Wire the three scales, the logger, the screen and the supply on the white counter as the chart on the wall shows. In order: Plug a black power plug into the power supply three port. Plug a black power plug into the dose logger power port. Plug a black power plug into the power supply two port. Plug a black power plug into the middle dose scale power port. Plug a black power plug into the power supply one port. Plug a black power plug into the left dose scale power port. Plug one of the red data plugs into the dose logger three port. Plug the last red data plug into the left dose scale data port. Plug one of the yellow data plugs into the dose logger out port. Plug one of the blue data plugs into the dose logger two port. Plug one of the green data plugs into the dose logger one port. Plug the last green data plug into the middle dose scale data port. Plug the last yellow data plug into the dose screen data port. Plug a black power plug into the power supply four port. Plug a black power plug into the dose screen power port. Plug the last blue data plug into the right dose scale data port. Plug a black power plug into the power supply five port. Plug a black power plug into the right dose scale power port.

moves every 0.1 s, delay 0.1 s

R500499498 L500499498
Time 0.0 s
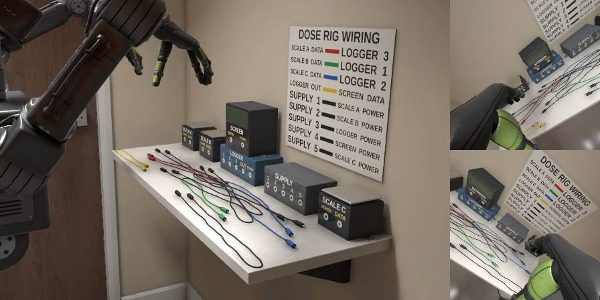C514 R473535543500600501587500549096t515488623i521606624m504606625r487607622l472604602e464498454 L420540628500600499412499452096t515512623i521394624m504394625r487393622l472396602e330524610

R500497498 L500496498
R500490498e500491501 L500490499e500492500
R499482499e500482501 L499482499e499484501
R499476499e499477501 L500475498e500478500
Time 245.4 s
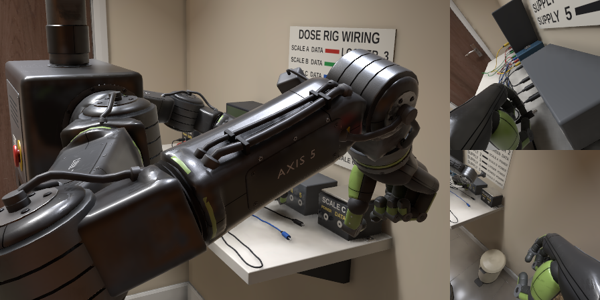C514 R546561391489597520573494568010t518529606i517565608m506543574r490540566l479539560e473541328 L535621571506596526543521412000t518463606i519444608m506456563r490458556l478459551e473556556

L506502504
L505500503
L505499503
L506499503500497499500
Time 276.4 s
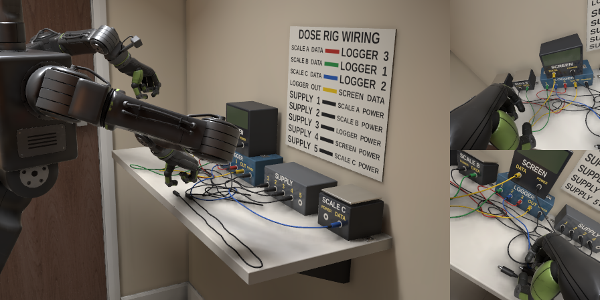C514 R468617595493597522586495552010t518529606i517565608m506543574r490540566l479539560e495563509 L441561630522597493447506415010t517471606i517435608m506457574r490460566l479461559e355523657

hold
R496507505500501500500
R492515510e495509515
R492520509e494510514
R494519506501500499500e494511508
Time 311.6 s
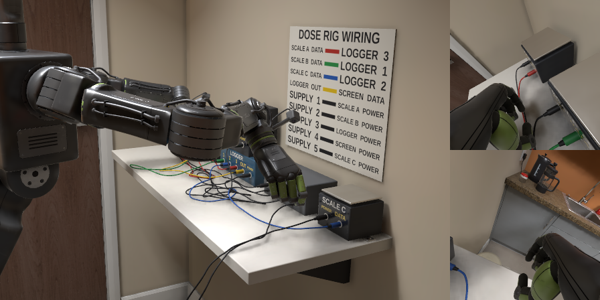C514 R538598508520598502541493409012t517527606i517566607m507543574r490540566l479539560e488547460 L461614697521598504547493412010t517471606i517435608m506457574r490460566l479461559e393551641

R499499499
R499499497 L499498497 B502502500
R498499495 L498498494 B504504500
R498498493 L497499492 B506506499
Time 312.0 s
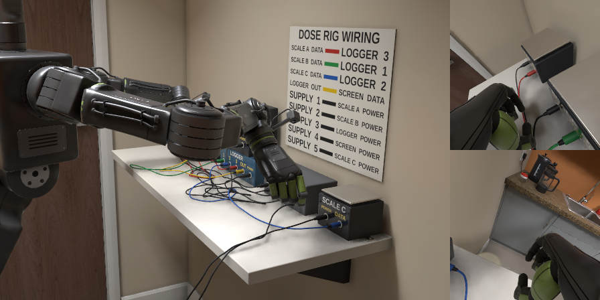C514 R538599508520598502541493409012t517527606i517566607m507543574r490540566l479539560e488547460 L461614697522598504547493412010t517471606i517435608m506457574r490460566l479461559e393551642

R498498491 L496500491 B507507499
R498498489 L496500488 B509509499
R497499487 L496499486500499500500 B510510499
R498499487 L497499485 B511510499
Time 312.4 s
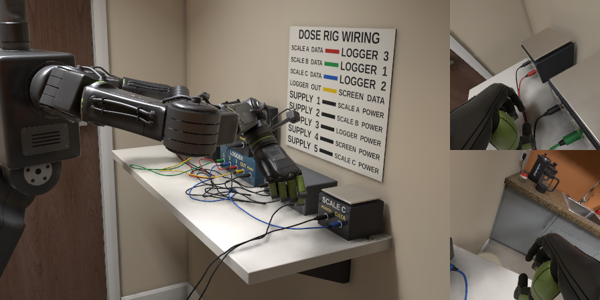C514 R538598508520598502541493409012t517527606i517566607m507543574r490540566l479539560e486546461 L461614697522598504547493412010t517471606i517435608m506457574r490460566l479461559e390551648

R498498487 L497499487 B510510499
R498498487 L497499487 B510510499
R497498487 L497498487 B509509499
R497499489500499500500 L496498489 B508507499
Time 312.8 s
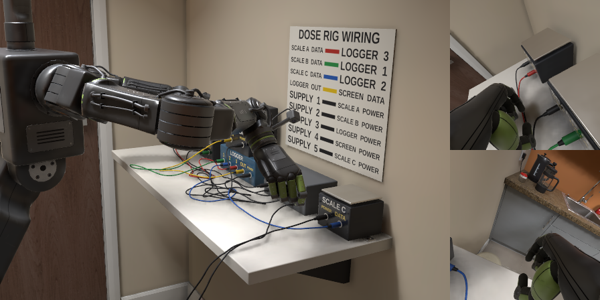C514 R538598508520598502540493409012t517527606i517566607m507543574r490540566l479539560e483543462 L461614697521598504547493412010t517471606i517435608m506457574r490460566l479461559e389551656

R498499491 L497499491 B506506500
R499499494 L498499493 B505505500
R499499497 L498499496
hold
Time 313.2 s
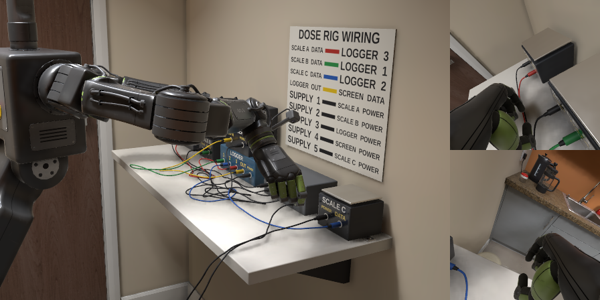C514 R538598508520598502541493409012t517527606i517566607m507543574r490540566l479539560e481542464 L461614697521598504547493412010t517471606i517435608m506457574r490460566l479461559e388551661

hold
R498498499
hold
hold
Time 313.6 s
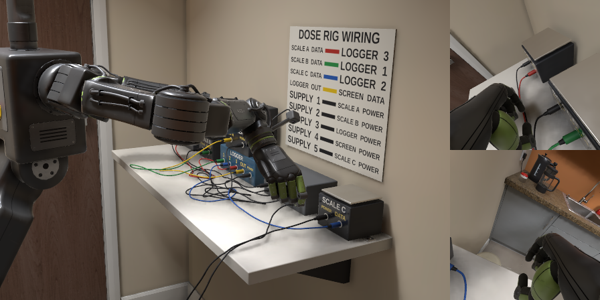C514 R538598508520598502541493409012t517527606i517566607m507543574r490540566l479539560e481542463 L461614697521598504547493412010t517471606i517435608m506457574r490460566l479461559e388551661

hold
hold
hold
L506501503t500499500
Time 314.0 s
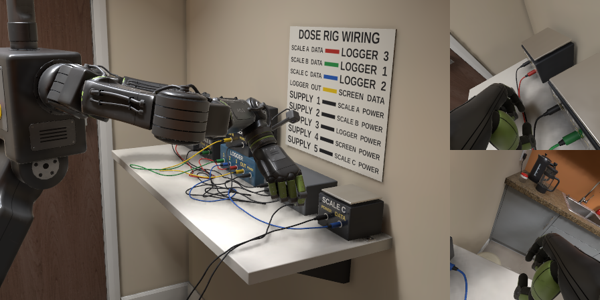C514 R538598508520598502541493409012t517527606i517566607m507543574r490540566l479539560e481542463 L461614697521598504547493412010t517471606i517435608m506457574r490460566l479461559e388552661

L514503508t501496498i501504498
L517505510t500498500i500501500
L517506509t501494498i501506498m500500499r500500499l500500499
L513508507500500500500t501490496i502510496m500500497r500500497l500500497
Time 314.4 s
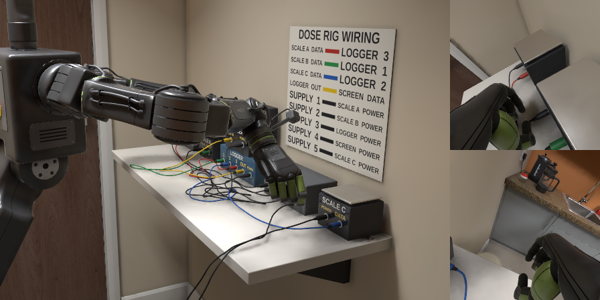C514 R538598508520598502541493409012t517527606i517566607m507543574r490540566l479539560e481542463 L467616700521598504547493412007t518468606i518437607m506457574r490460566l479461559e395553656

L509509505t500499499i500503499m500500501r499500500l501500500
L505509503t499504502i499497502r500500502l500500501
L502507502r500500502
L499504501r500500501l500500501
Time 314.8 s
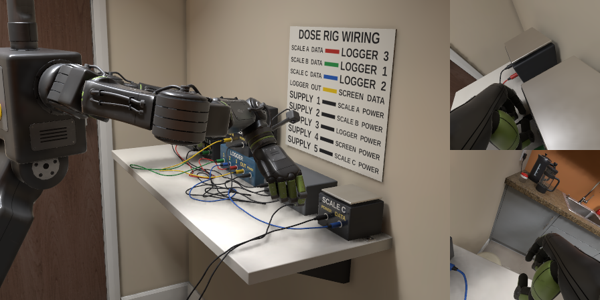C514 R538598508520598502541493409012t517527606i517566607m507543574r490540566l479539560e481542463 L472620703521598503547493412003t518466605i518440607m506457574r490460566l479461559e404555646

hold
hold
hold
hold
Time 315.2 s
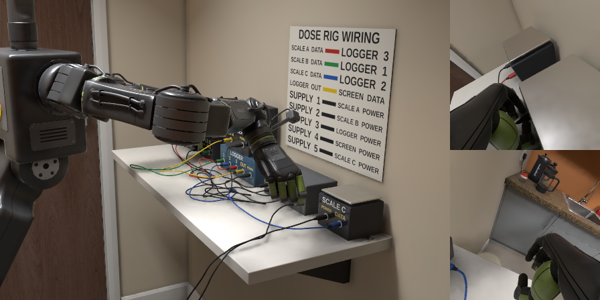C514 R538598508520598502541493409012t517527606i517566607m507543574r490540566l479539560e481542463 L472621703521598504547493412006t517468606i518438608m506457575r490460566l479461559e406556643

hold
L497498499
hold
L497498500
hold
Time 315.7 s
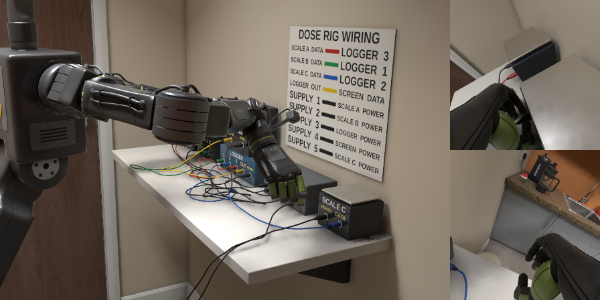C514 R538598508520598502541493409012t517527606i517566607m507543574r490540566l479539560e481542463 L472621703521598504547493412006t517468606i518438608m506457575r490460566l479461559e406556644

hold
Lt500495500i500505500
hold
Li501505500
Lt501502500i501505500
Li501505500
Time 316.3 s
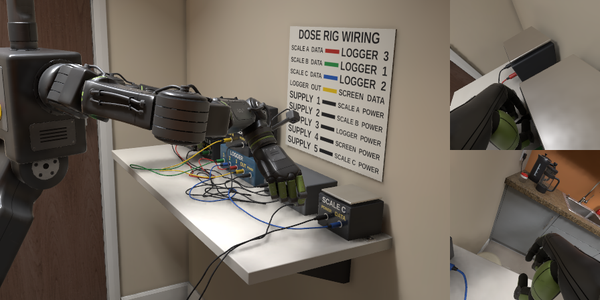C514 R538598508520598502541493409012t517527606i517566607m507543574r490540566l479539560e481542463 L472621703521598504547493412001t517465607i518442608m506457574r490460566l479461559e406556644

Lt501498497i501505497m500500499
Lt501486492i502512491m500500497r500500498l500500498
Lt502477486i504519484r500500497l501500497
Lt503475484i505522482m500500497
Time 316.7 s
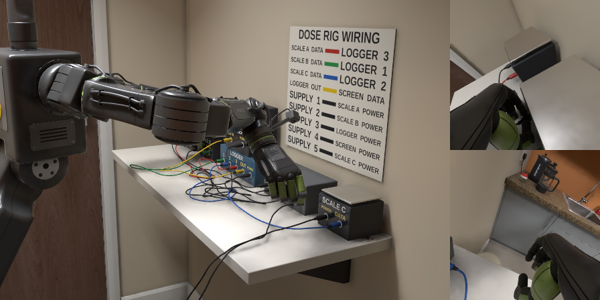C514 R538598508520598502541493409012t517527606i517566607m507543574r490540566l479539560e481542464 L472621703521598504547493412001t518466606i519444608m506457573r490460566l479461559e406556644

Lt503474483i504524481m500500497r500500497l501499497
Lm500500497r500500497
Lt504474482m500500497l500500498
Lt504474481i506524480m500500497r500500497l500500498
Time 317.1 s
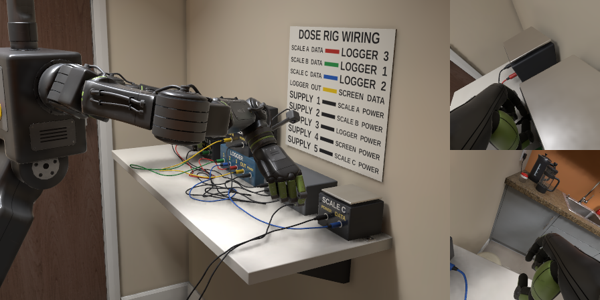C514 R538598508520598502541493409012t517527606i517566607m507543574r490540566l479539560e481542463 L472621703521598504547493412000t517466607i519444609m506457569r490460562l479460555e406556644

L498499500500499500500
L498499500500498500500m500500497r500499497l500499498
L498499499500498500500
Le510500485
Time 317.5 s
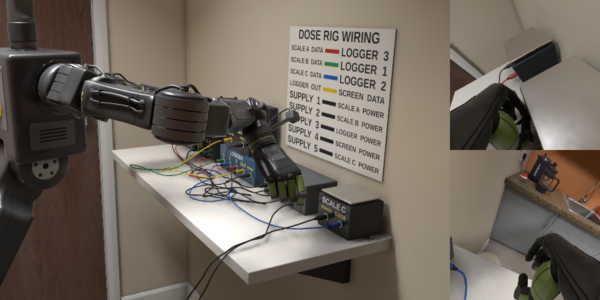C514 R538598508520598502541493409012t517527606i517566607m507543574r490540566l479539560e481542463 L472621703521598504548493413000t517465607i519444609m506457566r490460559l479460553e408556642

L498499499500499500500m500499498r500499498l500499498
hold
L497499499
Lm500499499r499498499
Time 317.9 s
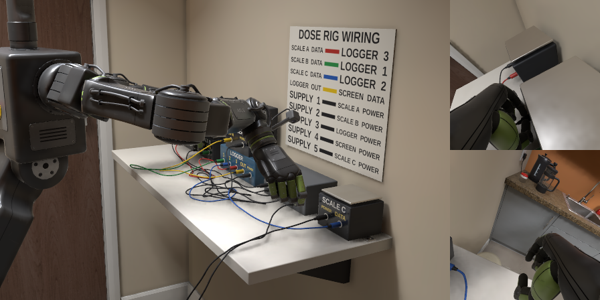C514 R538598508520598502541493409012t517527606i517566607m507543574r490540566l479539560e481542464 L472621703521598504550493414001t517465607i519444609m506456564r490459557l478459551e411555638

hold
Lt502485491i503514491r500499500e498501503
Lt501500500i500501500m500501501r501501500e495501508
L497499498t500502500i500498500
Lt500505500i500496500r500501500
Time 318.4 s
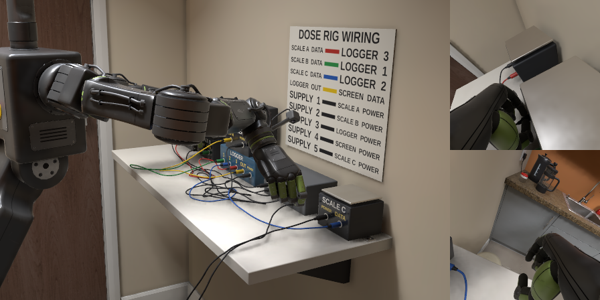C514 R538598508520598502541493409012t517527606i517566607m507543574r490540566l479539560e481542464 L472621703521598504550493414001t517466607i518444609m506455563r490457556l478459551e409556640

Lt500508500i499490499m500500503r500501502l500501501
Lt500505499i499491499m500500506r500501506l500501503
Lt500501499i499495499m500500506r500501505l501502506
Lm500500506
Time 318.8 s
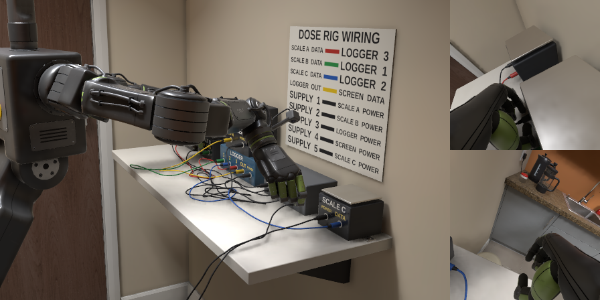C514 R538598508520598502541493409012t517527606i517566607m507543574r490540566l479539560e481542463 L472621703521598504550493414011t517472607i518436608m506456566r491459558l478459552e408556641

Li500501500m500500505r499500502
Lr499500502l500500502
Ll500500502
R499499501 L496498500m500500501r500500502
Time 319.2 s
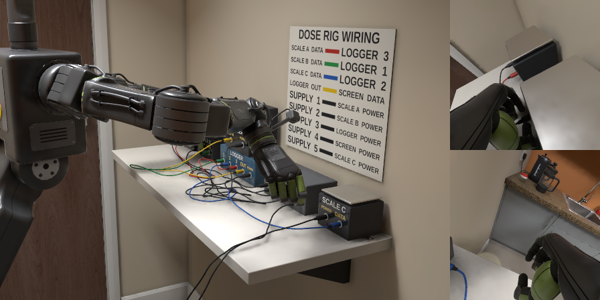C514 R538598508520598502541493409012t517527606i517566607m507543574r490540566l479539560e481542463 L472621703521598504550493414010t517471606i518435608m506456573r490459562l479461557e408556641

R499499504500499500500 L493498502r500500502l500500502 B500500497
R500498508 L490498504500499500500r500500502 B500500494
R501498511500498500500 L487499506500498500500r500500502 B501500490
R502498513500497500500 L484499507500497500500 B501500487
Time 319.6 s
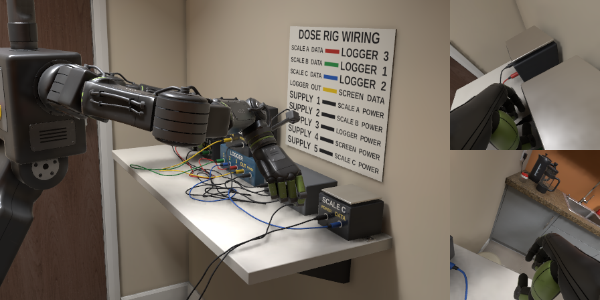C514 R538598508520598502541493409012t517527606i517566607m507543574r490540566l479539560e481543464 L471621703521598504550493413010t517471606i518435608m506456574r490459565l478461559e406556645

R503498516500497499500 L482499508500497500500 B501500485
R503499518500497499500 L479499510500496500500 B501500483
R503499520500496500500 L477499512500496499500 B501500481
R504498522500496500500 L475499512500496499500 B501501479
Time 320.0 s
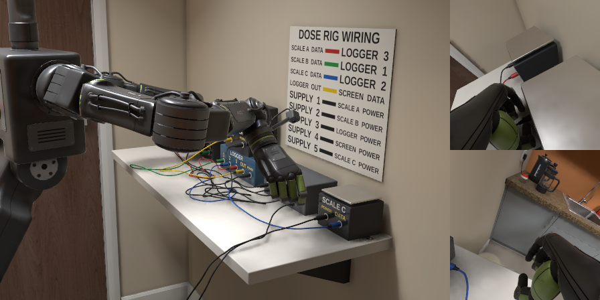C514 R538598508520598502541493409012t517527606i517566607m507543574r490540566l479539560e481545463 L471621703521598505550494414010t517471606i518435608m506456574r490460566l478461560e403556652

R504498523500496500500 L474499513500496500500 B501501478
R504498524500495500500 L474499513499496500500 B501500478
R504499523500495500500 L474499513499496500500e483495516 B501500478
R504499522500496499500 L475498512500496500500e484494515 B501500478
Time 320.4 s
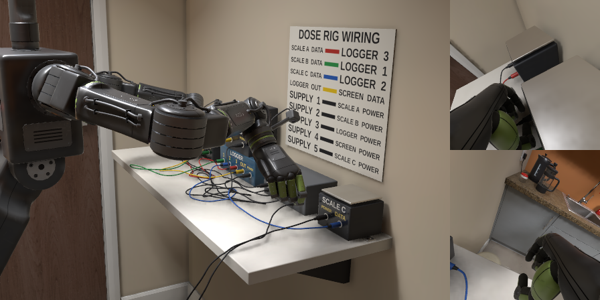C514 R538598508520598502541493409012t517527606i517566607m507543574r490540566l479539560e480548463 L471621703521598504550493414010t517471606i518435608m506456574r490460566l478461560e401556659

R503499522500496499500 L477498512500496500500e484499512 B501500479
R503499520500496500500 L478499512500496500500e485501510 B501500481
R503499518500497500500 L479500511500496500500 B501501482
R503498517500497500500 L482499510500497500500 B501501484
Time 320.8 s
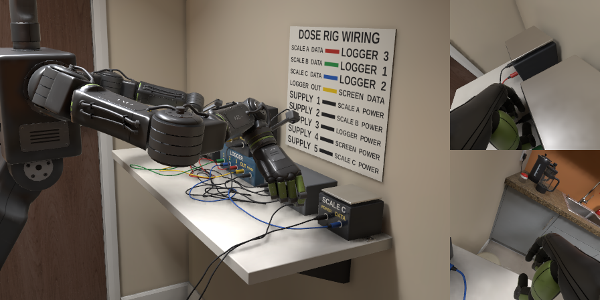C514 R538598508520598502541493409012t517527606i517566607m507543574r490540566l479539560e479551463 L472621702521598504550493413010t517471606i518435608m506456574r490460566l478461560e400554665

R502498514500497500500 L485499508500498500500 B501500487
R501499510 L488499506500498500500 B501500490
R500499506500499499500 L492499503 B501500493
R500499503 L495499502
